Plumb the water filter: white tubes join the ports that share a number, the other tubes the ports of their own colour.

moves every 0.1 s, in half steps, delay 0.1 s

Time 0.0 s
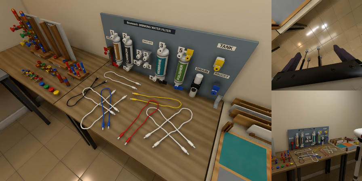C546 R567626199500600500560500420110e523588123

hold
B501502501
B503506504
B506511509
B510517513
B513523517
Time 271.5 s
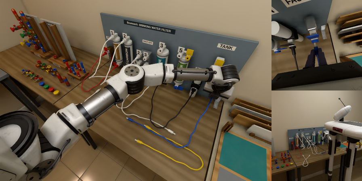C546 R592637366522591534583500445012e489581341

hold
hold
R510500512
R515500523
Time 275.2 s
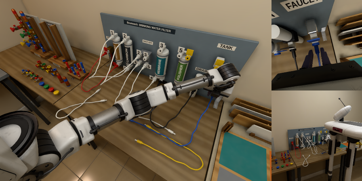C546 R594637368523591534583500445025e494607332

Re515528465
Re517524464
Re517522462
R500500500e517518462
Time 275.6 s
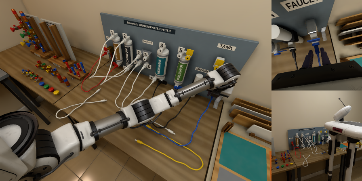C546 R594637368523591534583500445025e498613325

Re518516460
Re518510460
Re518508460
Re518504460
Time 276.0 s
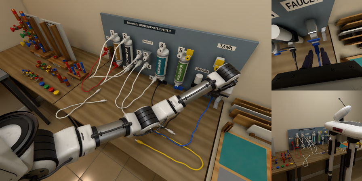C546 R594637368523591534583499445025e501615317

R500500500e518502460
R495494497e516502460
R480474489502494499500e510512468
R458456483502484499500
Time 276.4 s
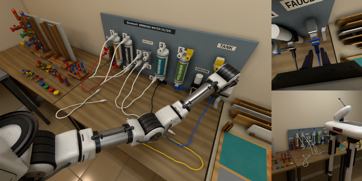C546 R593637367523591534583500445025e505616310

R422460480501468502500
R397478481497458503500
R398496485493458504500
R412508489489462505500e487536483
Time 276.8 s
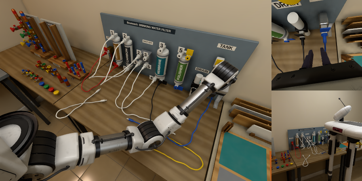C546 R580630364516591537592500461025e503625305

R421512491487466504500e508516446
R411520487483462505500e524502406
R398528483478458504500e528490391
R386536480476454504500e522488400
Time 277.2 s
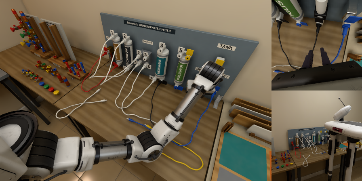C546 R562632362506595532599498485025e503630295

R380536479476454503500e514486417
R378536480480454501500e510484425
R379534482485452500500e510474425
R379532482494452502500e511466420
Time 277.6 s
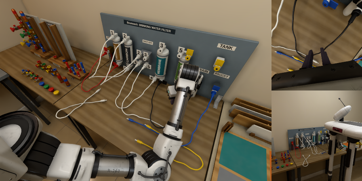C546 R539639358498599517599499516025e506627277

R377530482501454502500e509460421
R375526485510454506500e503462422
R374524487516454512500e495480431
R376520487522452519500e481518445
